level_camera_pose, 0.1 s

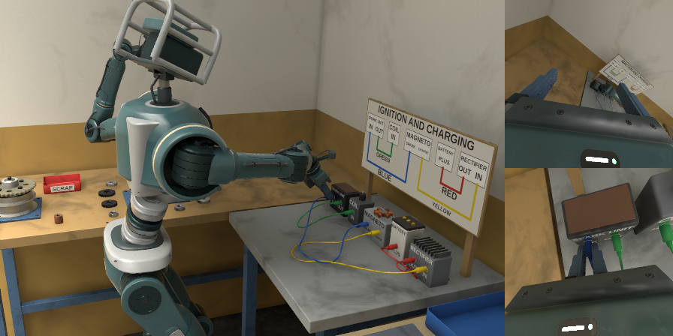R 285 676 1624, 55 81 19, 34 0 -94, 13. L -231 269 1757, 92 29 28, 38 -41 -83, 110. Base. Camera 732, 1 34 94, 100 -3 0
R571669656555581519534500406013 L442567689592529528538459417110 B500500500

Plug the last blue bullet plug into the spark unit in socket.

R572669656556580520534500406001 L443567690592529528538459417110
